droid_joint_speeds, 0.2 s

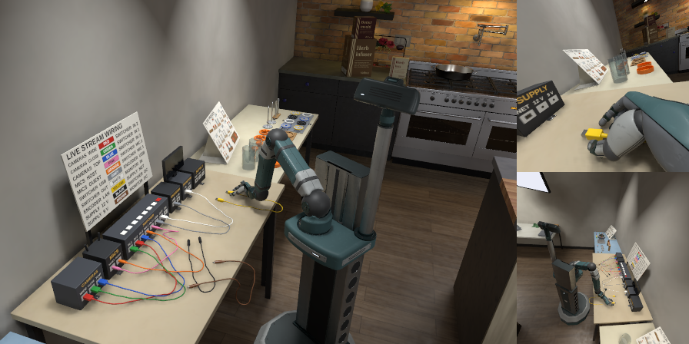R joints 99 54 113 -53 69, 0 -623 865, 46 -72 -52, -84 -54 1, 17, tips 15 24 124, 16 70 125, 6 43 75. Torso joints 647. Base. Camera 1190 909 2043, -59 -66 -48, -76 65 3

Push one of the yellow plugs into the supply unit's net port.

[-0.01, 0.05, -0.04, 0.00, 0.00, 0.82, 0.000, 0.000, 0.000, 0.000, 0.000, 0.000, 0.000, 0.000, 0.000, 0.000, 0.000, 0.000, 0.00]
